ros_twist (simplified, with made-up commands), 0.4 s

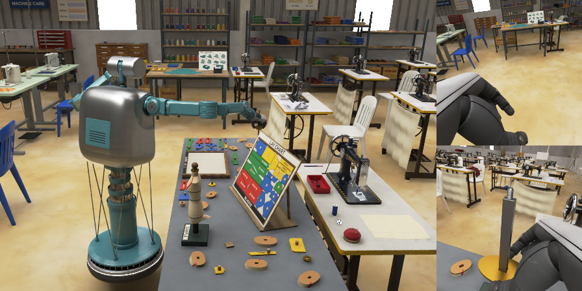R 543 -645 185, 52 26 -81, 47 -88 2, 25, tips 15 19 124, 15 72 126, 6 45 63. L 538 371 283, 45 -34 -82, -64 -76 -3, 18, tips 15 -24 124, 15 -70 125, 7 -43 74. Base. Camera -1559 -1513 854, 83 45 -33, 48 -88 1

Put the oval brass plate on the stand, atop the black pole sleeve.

right_twist: {linear: {x: 0.000, y: -0.001, z: -0.163}, angular: {x: 0.00, y: 0.00, z: 0.00}}
right_gripper: {position: 0.010}
right_thumb: {thumb_x: 0.000, thumb_y: 0.000, thumb_z: 0.000}
right_index: {index_x: 0.001, index_y: -0.003, index_z: -0.004}
right_middle: {middle_x: 0.000, middle_y: 0.000, middle_z: 0.000}
left_twist: {linear: {x: 0.000, y: 0.000, z: 0.000}, angular: {x: 0.00, y: 0.00, z: 0.00}}
left_gripper: {position: 0.018}
left_thumb: {thumb_x: 0.000, thumb_y: 0.000, thumb_z: 0.000}
left_index: {index_x: 0.000, index_y: 0.000, index_z: 0.000}
left_middle: {middle_x: 0.000, middle_y: 0.000, middle_z: 0.000}
cmd_vel: {linear: {x: 0.000, y: 0.000}, angular: {z: 0.000}}
